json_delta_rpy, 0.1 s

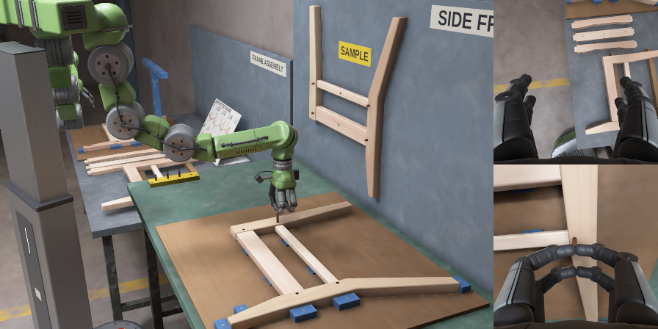R 463 -488 898, 0 0 -100, 40 92 0, 0, tips 18 -7 131, 18 6 131, -18 7 131, -18 -6 131. L 329 689 1063, 22 43 -88, 89 -46 0, 126, tips 18 74 147, 18 -74 147, -18 -74 147, -18 74 147. Base. Camera -618 -1588 1646, 61 71 -36, 75 -66 -3

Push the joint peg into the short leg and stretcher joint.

{"right": {"position": {"x": -0.7, "y": 0.1, "z": -3.3}, "index": {"index_x": 0.0, "index_y": -1.4, "index_z": -1.3}, "middle": {"middle_x": 0.0, "middle_y": -0.6, "middle_z": -1.1}, "ring": {"ring_x": 0.0, "ring_y": 0.8, "ring_z": -1.0}}}
